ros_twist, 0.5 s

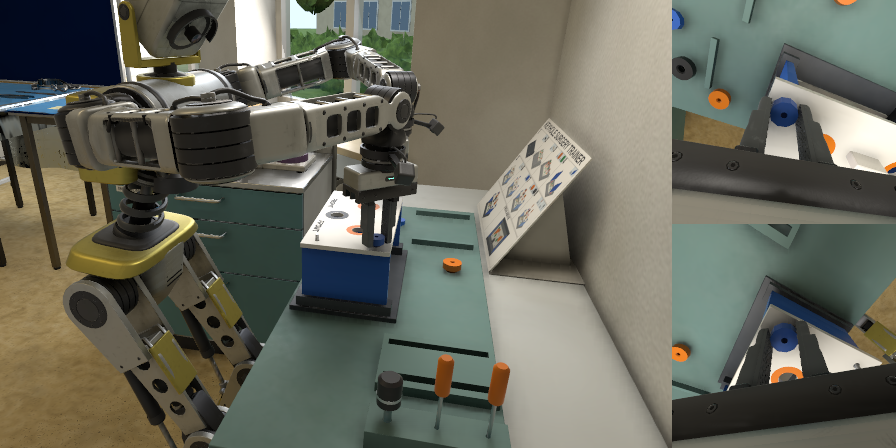R 465 -112 165, 0 0 -100, -72 -69 0, 26. L 455 132 165, 0 0 -100, 19 -98 0, 26. Base. Camera 567 -849 496, -21 90 -39, 97 24 2

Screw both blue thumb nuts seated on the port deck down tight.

right_twist: {linear: {x: 0.000, y: 0.000, z: 0.000}, angular: {x: 0.00, y: 0.01, z: -2.09}}
right_gripper: {position: 0.016}
left_twist: {linear: {x: 0.000, y: 0.001, z: 0.000}, angular: {x: 0.00, y: 0.00, z: -2.09}}
left_gripper: {position: 0.016}
cmd_vel: {linear: {x: 0.000, y: 0.000}, angular: {z: 0.000}}
